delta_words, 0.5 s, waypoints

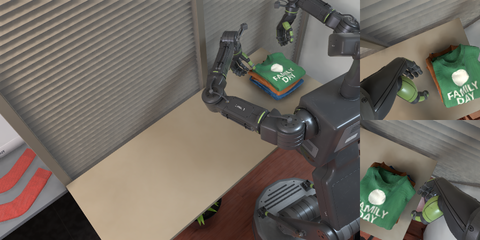R 405 1142 1313, 16 68 -72, -46 69 55, 48, tips 15 16 124, 21 78 126, 4 78 125, -12 79 122, -27 81 109. L 201 1137 1142, 67 68 -28, 46 -69 -56, 47, tips 15 -16 124, 21 -78 126, 4 -78 125, -13 -79 122, -28 -81 110. Base. Camera 1290, -9 79 60, 99 12 0

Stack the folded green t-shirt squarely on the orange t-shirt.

R right 13 up 34 near 17 tipaway 6 ccw 1 tipleft 3 open 22t500488500i500512500m500512500r500512500l500510499 L right 15 up 34 near 13 tipaway 4 cw 2 tipleft 6 open 22t500512500i500488500m500488500r500488500l500490499 B500500500
